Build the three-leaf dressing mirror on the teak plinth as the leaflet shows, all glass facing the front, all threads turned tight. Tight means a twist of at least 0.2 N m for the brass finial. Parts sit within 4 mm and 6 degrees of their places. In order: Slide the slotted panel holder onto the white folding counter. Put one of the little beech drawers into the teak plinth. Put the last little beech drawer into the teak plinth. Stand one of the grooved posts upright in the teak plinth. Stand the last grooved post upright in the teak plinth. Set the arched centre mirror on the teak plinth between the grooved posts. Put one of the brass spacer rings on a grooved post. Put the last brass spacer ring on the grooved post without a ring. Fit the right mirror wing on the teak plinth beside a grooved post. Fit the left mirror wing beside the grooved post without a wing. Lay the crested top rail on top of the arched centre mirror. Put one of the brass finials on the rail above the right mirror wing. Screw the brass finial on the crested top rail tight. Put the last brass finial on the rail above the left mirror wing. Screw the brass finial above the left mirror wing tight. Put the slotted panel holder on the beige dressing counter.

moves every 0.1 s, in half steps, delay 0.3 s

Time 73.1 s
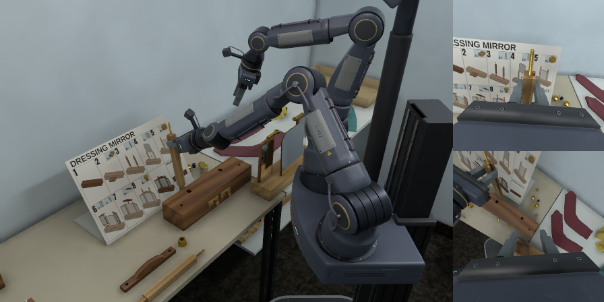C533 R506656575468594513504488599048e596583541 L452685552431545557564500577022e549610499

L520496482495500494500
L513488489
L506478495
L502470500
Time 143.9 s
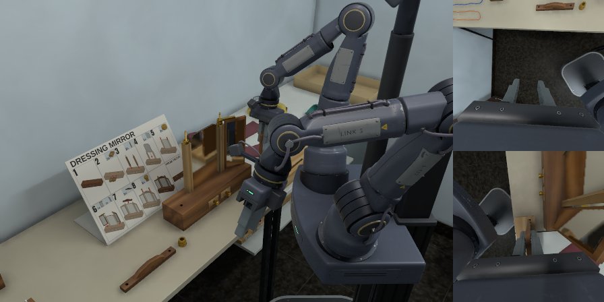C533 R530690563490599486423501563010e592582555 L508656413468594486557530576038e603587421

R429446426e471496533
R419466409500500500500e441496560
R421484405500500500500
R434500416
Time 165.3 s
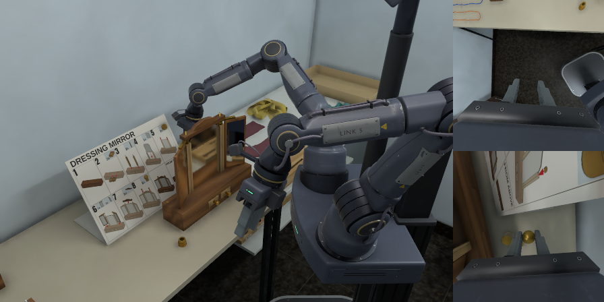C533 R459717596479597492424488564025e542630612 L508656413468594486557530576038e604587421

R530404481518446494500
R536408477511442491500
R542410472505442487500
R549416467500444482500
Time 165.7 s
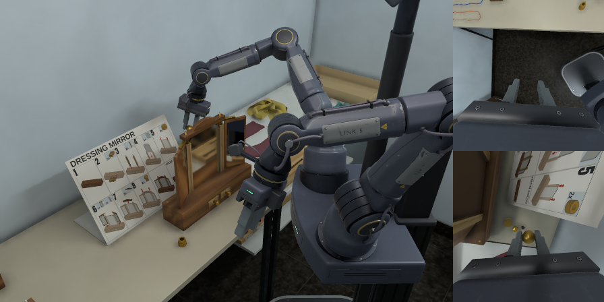C533 R464692593480598500405480522025e551615607 L508656413468594486557530576038e603587421

R555420463496444480500
R558422458490444479500e510492495
R562424456486446479500
R562428456484452481500
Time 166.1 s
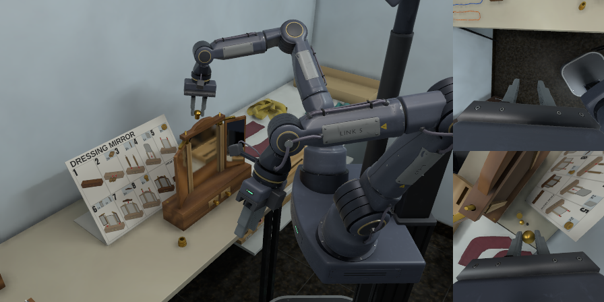C533 R473676588490599496402490484025e555610604 L508656413468594486557530576038e603587421

R562434456484458483500
R553460463487466487500
R542492472489476491500
R525520484493486495500
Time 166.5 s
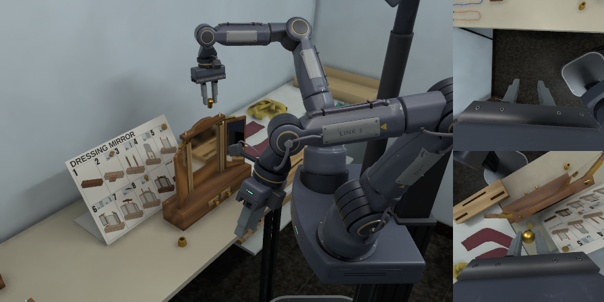C533 R485660578507599486414499449025e557608602 L508656413468594486557530576038e603587421

R509532493496494498500
R502524498
hold
hold
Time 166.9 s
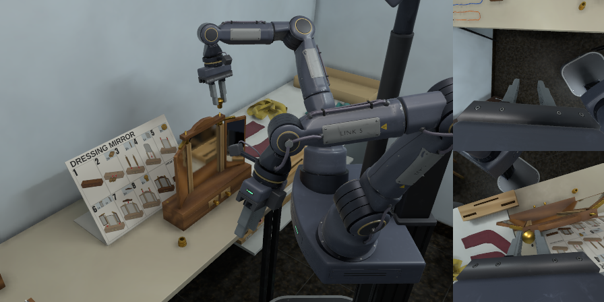C533 R493660573515597482423500436025e559607602 L508656413468594486557530576038e603587421

R502498500
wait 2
R502500498
R502504498
R502506498
R502508498502500500500
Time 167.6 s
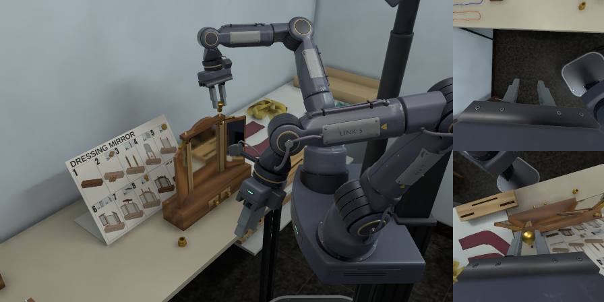C533 R492662574515597481423500436025e559608603 L508656413468594486557530576038e603587421

R502508498
R502508500
R502508500
R502508500
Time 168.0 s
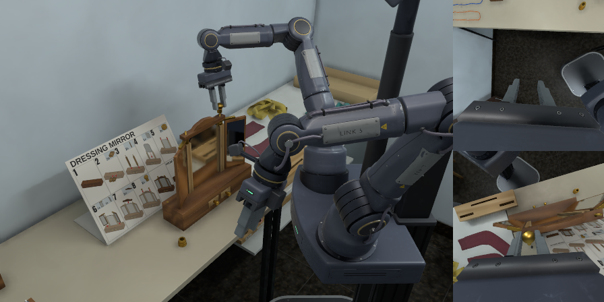C533 R492664573515597482423500436025e559608603 L508656413468594486557530576038e603587421

R502508500e499508508
R502498500
R502498500e502496496
hold
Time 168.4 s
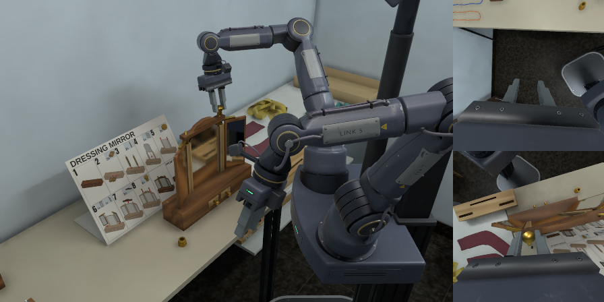C533 R492666573515597482423500436025e559608604 L508656413468594486557530576038e603587421

hold
hold
hold
R502498500500500500511
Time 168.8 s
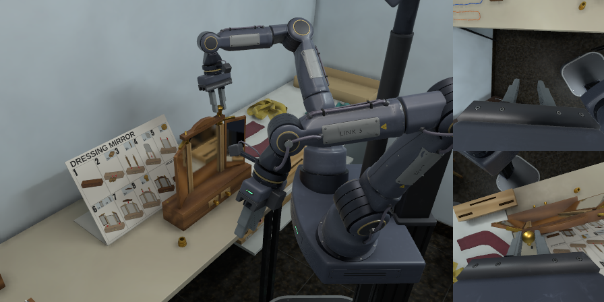C533 R492666573515597482423500436025e559608604 L508656413468594486557530576038e603587421

R504498500
hold
hold
hold
R502500500505500506500
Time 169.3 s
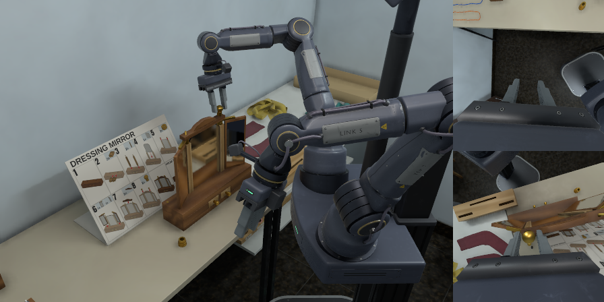C533 R492666573515597482423500436036e559608604 L508656413468594486557530576038e603587421

R500500500511500511500
R502498500515500513500
R502498500517500512500
R502498502517500514500
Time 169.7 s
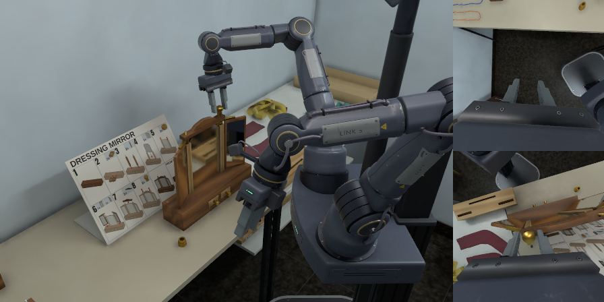C533 R492666573513598484424500436036e560608603 L508656413468594486557530576038e603587421

R500498502515498515500
R502498502511482511500
R502498500504460504500
R502498500502438500500
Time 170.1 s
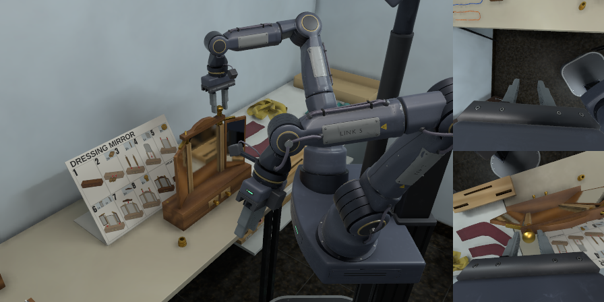C533 R492666574503600496424500435036e564603599 L508656413468594486557530576038e603587421

R500500500500420500500e489530529
R502500500500408500500
R502500500500408500485
R502498498500426500500
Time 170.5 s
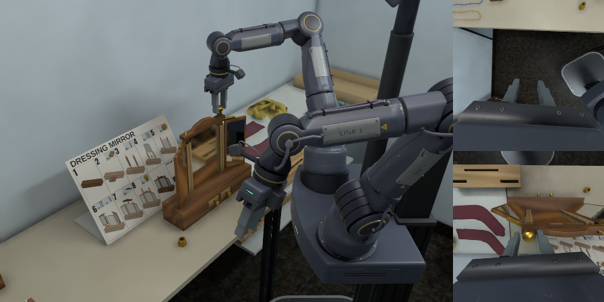C533 R492666574500600500451500413036e566602600 L508656413468594487557530576038e603587421

R502498498500448500500
R502498500500470500500
hold
R502498500500498500500
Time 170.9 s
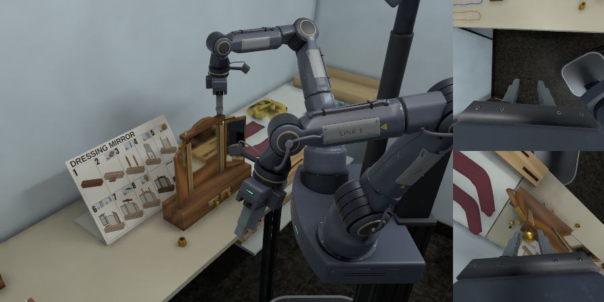C533 R492666574500600500509500400036e563609606 L508656413468594486557530576038e603587421

hold
R502498498500500500495
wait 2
R504500500500524500504
R504500500500552500500
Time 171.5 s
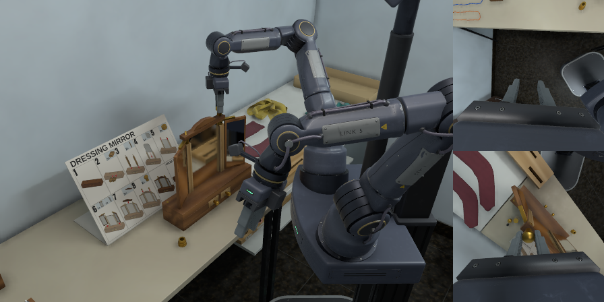C533 R492666574500600500518500402026e562611607 L508656413468594486557530576038e603587421

R502500500500582500500e510474479
R502502500500604500500
R502502500500616500500
R502502500500618500500
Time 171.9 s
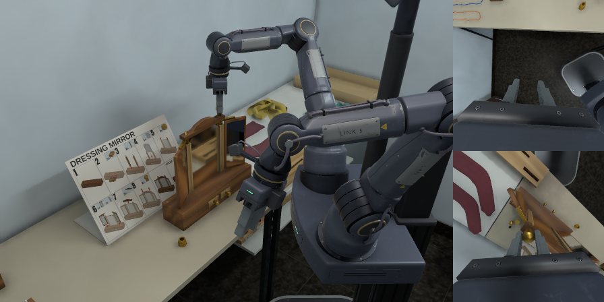C533 R492666574500600500499500400026e564608605 L508656413468594486557530576038e603587421

R502502500500618500500e509470465
R502502500500620500500
R502502500500618500500
R502502500500618500500e504482476
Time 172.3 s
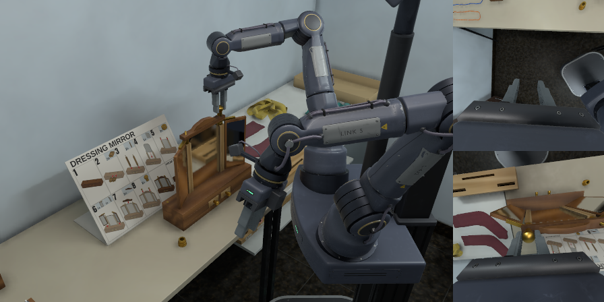C533 R492666574500600500419500441026e566599596 L508656413468594486557530576038e603587421

R502502500500618500500
R502502500500620500500
R502502500500620500500
R502502500500620500500e501492488
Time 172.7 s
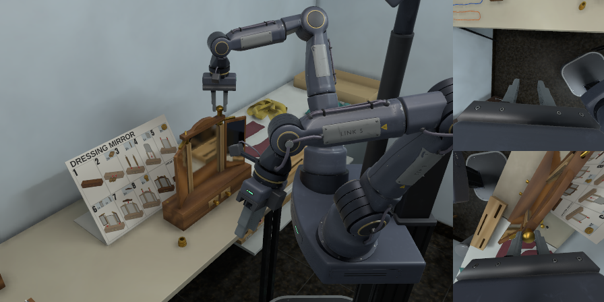C533 R492666574500600500401500513026e567596591 L508656413468594486557530576038e603587421

R502502500500620500500
R502502500500620500500
R502502500500618500500
R502502500500620500500
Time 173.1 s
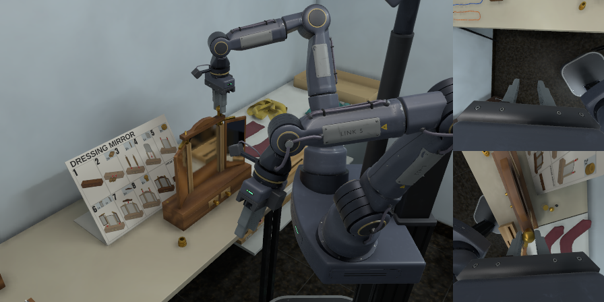C533 R492666573500600500448500585026e568593587 L508656413468594486557530576038e603587421

R502502500500616500500
R502502500500620500500e498500496
R502502500500620500500
R502502500500620500500
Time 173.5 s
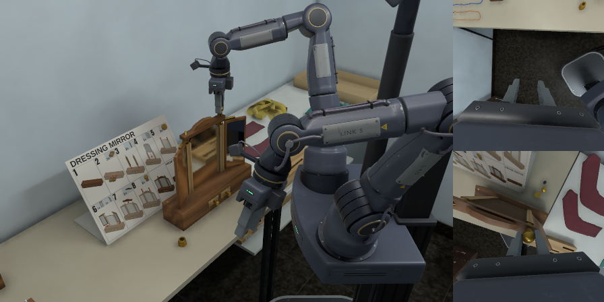C533 R492666574500600500533500594026e568591584 L508656413468594486557530576038e603587421

R502502500500620500500
R502502500500620500500
R502502500500616500500
R502502500500618500500
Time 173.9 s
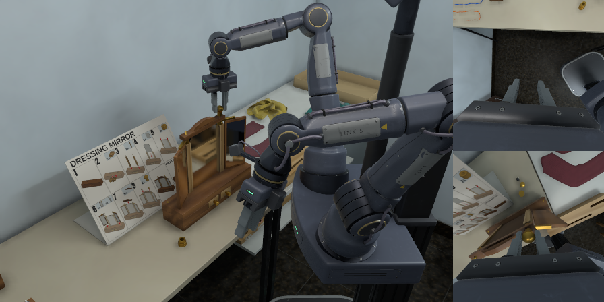C533 R492666574500600500594500534026e568590582 L508656413468594487557530576038e603587421

R500502500500620500500
R500502500500614500510
R502502500500586500500
R502502500500550500500e500502504
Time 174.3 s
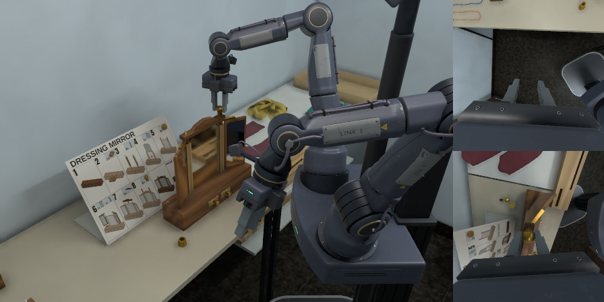C533 R492666574500600500586500449026e568590581 L508656413468594486557530576038e603587421

R502502500500518500500
R502500500500494500500
R502498498500474500500
R502498498500458500500
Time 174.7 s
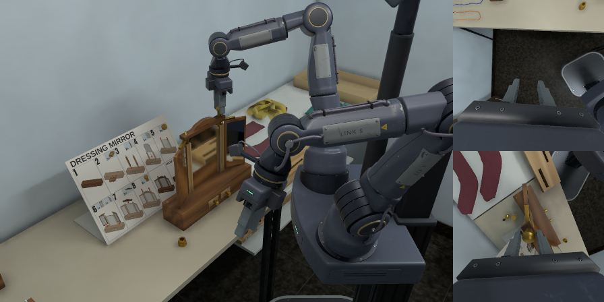C533 R492666574500600500538500407036e568590580 L508656413468594487557530576038e603587421

R502498500500428500500
R502498500500400500500
R502498500500386500500
R502500500500382500500
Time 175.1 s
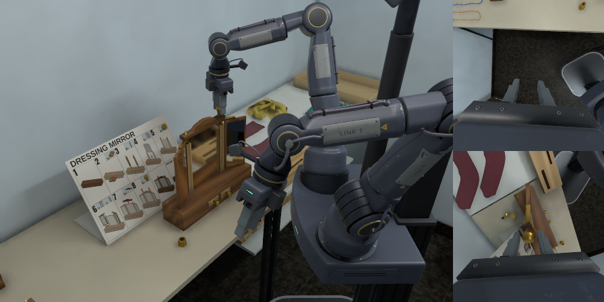C533 R492666574500600500552500415036e568590581 L508656413468594486557530576038e603587421

R502500500500382500500e501504510
R502500500500382500500
R502498500500382500500
R502498500500382500500
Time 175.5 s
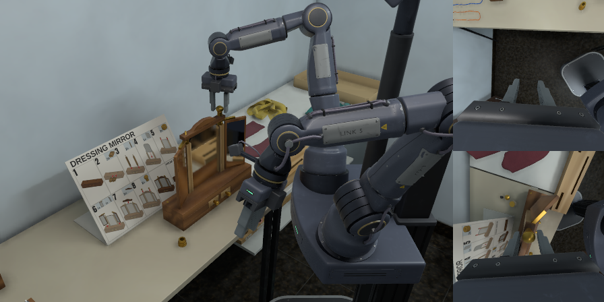C533 R492666574500600500598500478036e568590581 L508656413468594486557530576038e603587421

R502498500500384500500e501506512
R502500500500382500500
R502500500500384500500
R502498500500382500500
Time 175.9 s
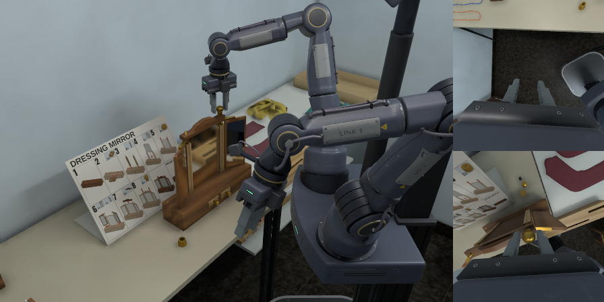C533 R492666574500600500579500561036e568591583 L508656413468594486557530576038e603587421

R502498500500382500500
R502498500500382500500e499508516
R502500500500384500500
R502500500500384500500
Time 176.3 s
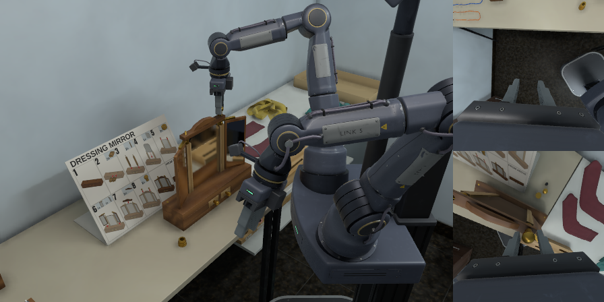C533 R492666574500600500504500600036e568592585 L508656413468594487557530576038e603587421

R502498498500382500500
R502498500500380500500e498514520
R502500500500382500500
R502500500500384500500e498518526
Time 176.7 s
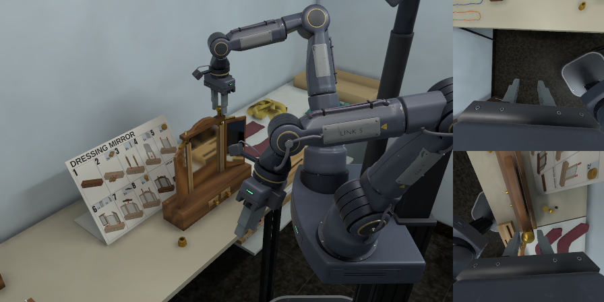C533 R492666574500600500426500567036e568593588 L508656413468594486557530576038e603587421

R502498500500384502500
R502498500500386500485e495524531
R502498500502416500500
R502500500500450500500
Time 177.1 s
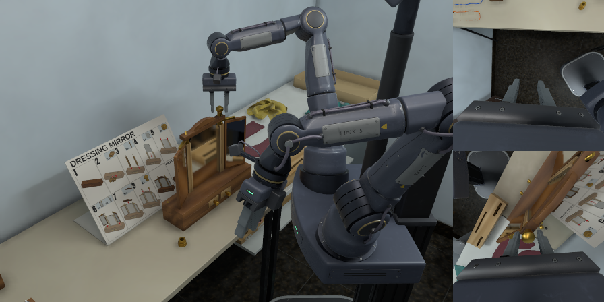C533 R492666574500600500401500486036e567597593 L508656413468594487557530576038e603587421

R504500498500476500500
R502498500
hold
hold
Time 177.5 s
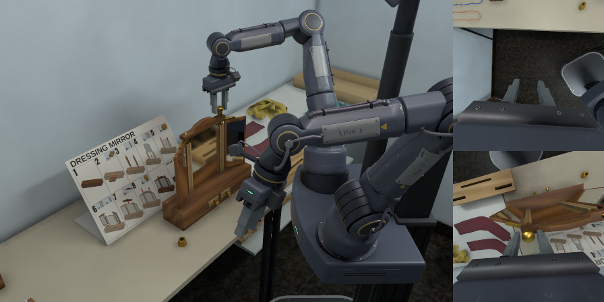C533 R492666574500600500429500430036e566601598 L508656413468594487557530576038e603587421

R502498500500500500494
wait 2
R502498498500524502500
R502498498500550502500
R502498498500580500500e504484482
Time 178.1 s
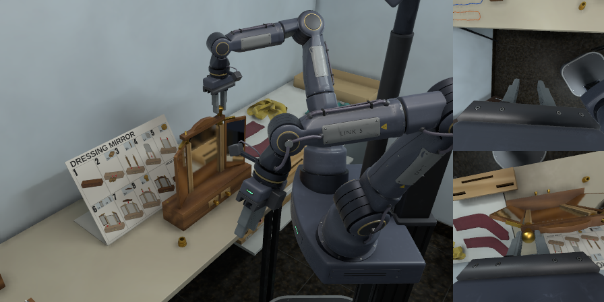C533 R492666574500600500431500427025e566601598 L508656413468594486557530576038e603587421

R502498500500604500500
R502498500500614500500
R502498500500616500500
R502498500500618502500e504488480
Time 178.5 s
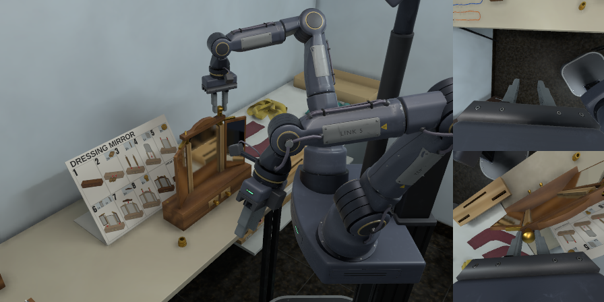C533 R492666574500600500407500465025e567598595 L508656413468594486557530576038e603587421

R502498500500616502500
R500498500500616502500
R500498500500618500500
R502498500500616500500
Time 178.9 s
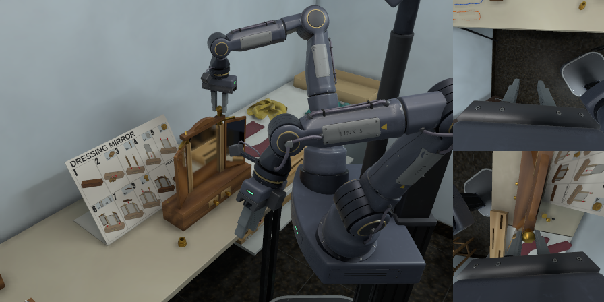C533 R492666574500600500413500549025e567595589 L508656413468594486557530576038e603587421

R502498500500618502500
R502498500500620502500
R502498500500616500500e500496496
R502498500500618500500
